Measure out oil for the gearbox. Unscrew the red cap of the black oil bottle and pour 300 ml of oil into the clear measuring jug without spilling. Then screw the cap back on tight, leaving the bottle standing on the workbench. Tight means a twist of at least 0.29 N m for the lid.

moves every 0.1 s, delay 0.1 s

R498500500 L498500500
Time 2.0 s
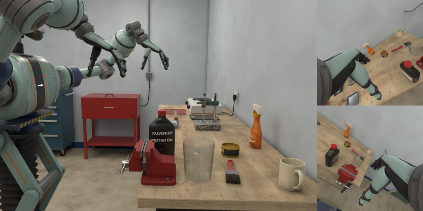C510 R455511473500600499600500495096t515488623i521606624m504606625r487607622e425470392 L495506579500600500400500504096t515512623i521394624m504394625r487393622e419510621

L498499500
Li501500500r500511501
Li502500500m501500500r500542494
Li502500500m502500500r502563467
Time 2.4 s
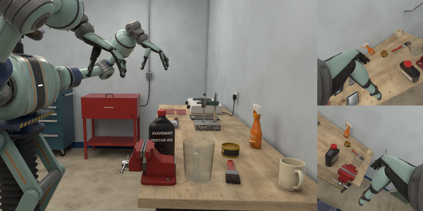C510 R455511473499600499600500495096t515488623i521606624m504606625r487607622e425471392 L495506579500600500400500504096t515512623i522395624m504394625r487410622e419510621

R498499500 Lr503551448
Lr503524456
Lr501504478
Lr500501493
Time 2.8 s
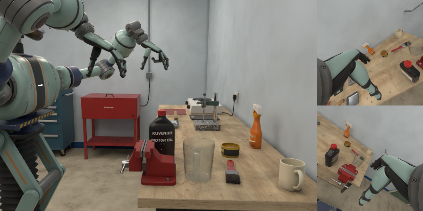C510 R455511473499600499600500495096t515488623i521606624m504606625r487607622e425471392 L495506579500600500400500504096t515512623i523394624m506394625r490461571e419510621

Lr500499496
L499501497500503500500r500499497
L501503492500508500500
L503505487500513500500
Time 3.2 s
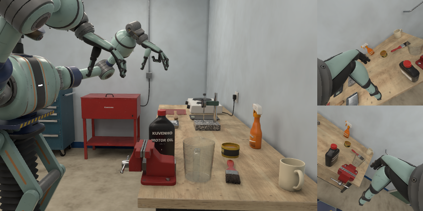C510 R455511473499600499600500495096t515488623i521606624m504606625r487607622e425471392 L495507577500600500400500509096t515512623i523394624m506394625r490460566e420511621

L504506484500517500500
L504507483500518500500
L504508482499519500500
L504507482499519500500
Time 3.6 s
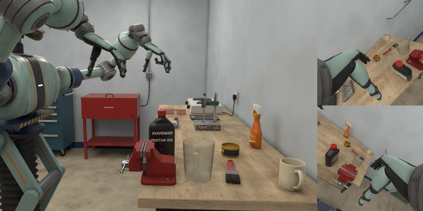C510 R455511473499600499600501495096t515488623i521606624m504606625r487607622e425471392 L498510570500600500406500535096t515512623i523394624m506394625r490460566e423513619

L504507483500518500500
L504507483500518500500
L504509483500519500500
L504509482499519500500
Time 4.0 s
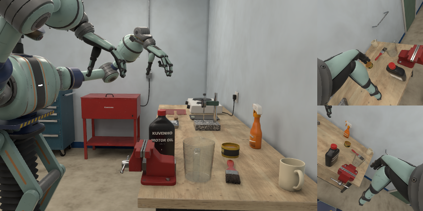C510 R455511473499600499600500495096t515488623i521606624m504606625r487607622e425471392 L500514563500600500419500559096t515512623i523394624m506394625r490460566e427515616

L504510482499518500500
L504511483500518500500
L504512483500518500500
L504513483500518500500
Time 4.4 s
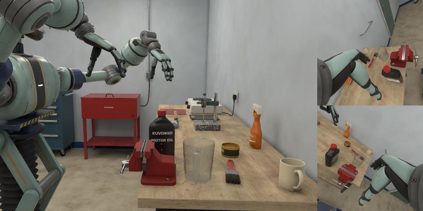C510 R455511473499600499600500495096t515488623i521606624m504606625r487607622e425471392 L503519556500600500438500578096t515512623i523394624m506394625r490460566e432518612

L504514483499518500500
L504515483500518500500e520506480
L504515483500519500500e521503478
L504515483500519500500
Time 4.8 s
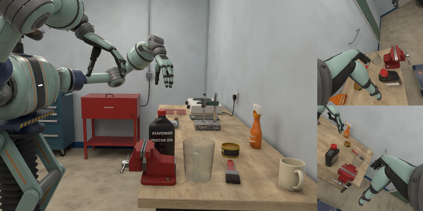C510 R455511473499600499600500495096t515488623i521606624m504606625r487607622e425470392 L505525548500600500462500592096t515512623i523394624m506394625r490460566e438520606

L504516482500518500500t500499500i500501500m500501500
L504515483500518500500
L504515484500517500500i501502501
L502514487499515500500t500497501i501503501m500503500
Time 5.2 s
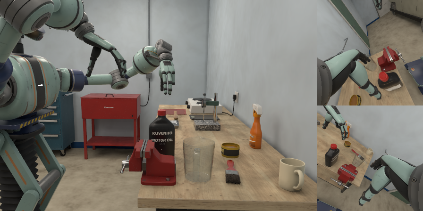C510 R455511473499600499600500495096t515488623i521606624m504606625r487607622e425471392 L508532541500600500488500599096t515511623i523395624m506395625r490460566e444523599

L501512492500512500500t500496501m500501500
L499510496500508500500t500494501i500505500m500503500
L498508497500506500500t500497501i500502500m501500500
L498507498500505499500t500488502i499505501m500506500r500500499
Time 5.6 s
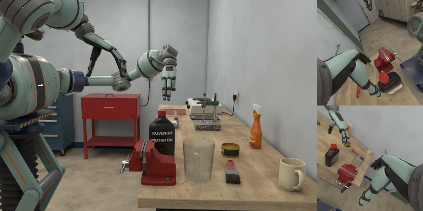C510 R455511473499600499600500495096t515488623i521606624m504606625r487607622e425471392 L509537538499600500502500600091t515506624i524401625m506397625r490460566e446525595

L498506499500504499500t500498500i500501500m500502500r499500500
L498506500500503500500t500498499i500504500m500505500r499500500
L498506500500503500500t500501499i500503499m500505500r500500501
L498506500500504500500t500497500i500504500m500509500r501500500
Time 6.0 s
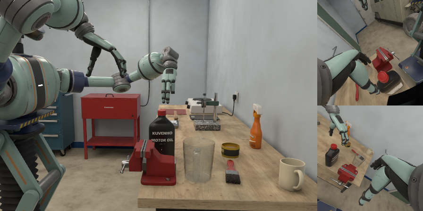C510 R455511473499600499600500495096t515488623i521606624m504606625r487607622e425471392 L509540538500600500507500600082t515502624i524405626m506402625r489460566e446526594

L498506500500504500500t500495500i500504500m500505500
L498506500500503500500i500505500m500505500
L498505500500503500500t500497500m500505500
L498503500t500496500i500504500m500505500
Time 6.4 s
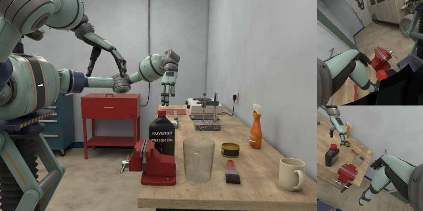C510 R455511473499600499600500495096t515488623i521606624m504606625r487607622e425471392 L509543538500600500512500599071t515497625i524411625m506410625r490460566e447527593

L498501500500501500500t500496500i500504500m500504500
hold
Lt500495500i500503500m500504500
Lt501486499i500507500m500508499r500500497
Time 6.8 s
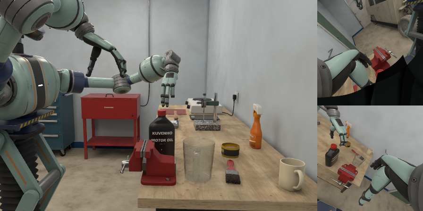C510 R455511473499600499600500495096t515488623i521606624m504606625r487607622e425471392 L509544538500600500513500599063t515492625i523415625m506414625r490460566e447528593

Lt500499500i500501500m500501500r499500500
Li500498500m500497500r500500501
Lt499507500
L497499500m500498500
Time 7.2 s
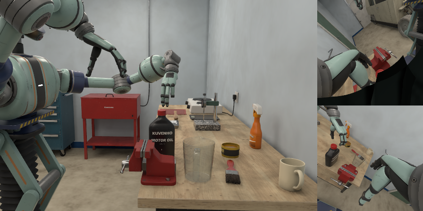C510 R455511473499600499600500495096t515488623i521606624m504606625r487607622e425471392 L509544538500600500513500599060t515491625i524415625m506415625r490460566e447528593

L496498500
hold
hold
hold
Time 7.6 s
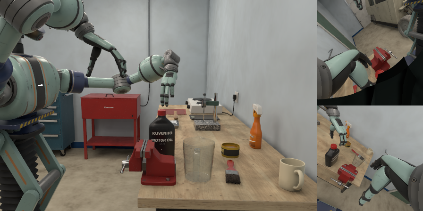C510 R455511473499600499600500495096t515488623i521606624m504606625r487607622e425471392 L509543538500600500513500599062t515492624i524415625m506414625r490460566e447528594

L492505501
L486512503t500499500i500501500m500501500
L486517503499500499500
L489519503t500498500
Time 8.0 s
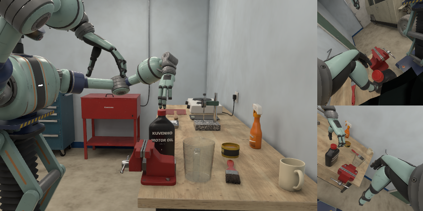C510 R455511473499600499600501495096t515488623i521606624m504606625r487607622e425471392 L505548539500600500513500599061t515491624i524415625m506415625r490460566e444531597

L493520501t500497500i500501500m500501500
L497517500t501491500i500504500m500504500r500500498
L499510499t500499500i500501500m500501500r499500500
Lm500501500
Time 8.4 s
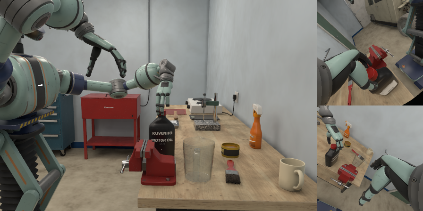C510 R456511473499600499600501495096t515488623i521606624m504606625r487607622e425471392 L504555539500600500513500599053t515486624i523418625m506418625r490460565e442535599

Li500499500r500500501
Lt500499500i500502500m500502500
Lt500495500i500505500m500505500
L498499500
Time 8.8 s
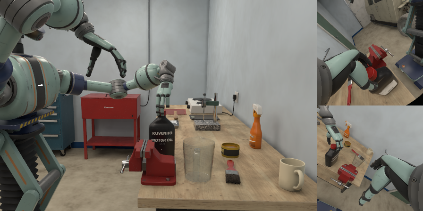C510 R455511473499600499600500495096t515488623i521606624m504606625r487607622e425471392 L504555539501600500513500599052t515487624i524419625m506419625r490460566e442535599

Lt500495500i500505500m500505500
Lt500496500i500505500m500505500
Lt500496500i500505500m500505500
Lt500496500i500505500m500505500
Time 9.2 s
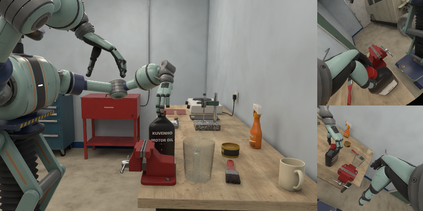C510 R455511473499600499600501495096t515488623i521606624m504606625r487607622e425471392 L504555539500600500513500599040t515481624i524425625m506426625r490460566e442535599

Lt500496500i500505500m500505500
Lt500496500i500505500m500502500
Lt500496500i500505500m500499500
Lt500493499i500503499m500504499
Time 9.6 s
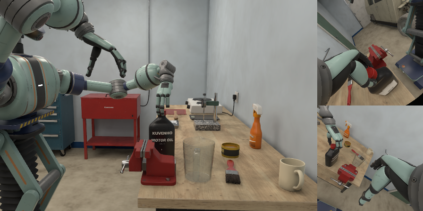C510 R455511473499600499600500495096t515488623i521606624m504606625r487607622e425471392 L504555539500600500513500599035t515479625i524430626m506428625r490460566e442535599

Lt501479494i499510497m500512496r500500497
Lt502473491i498514496m500515495
Lr500500497
L498499500t502474492i498515496m499515495r500500497
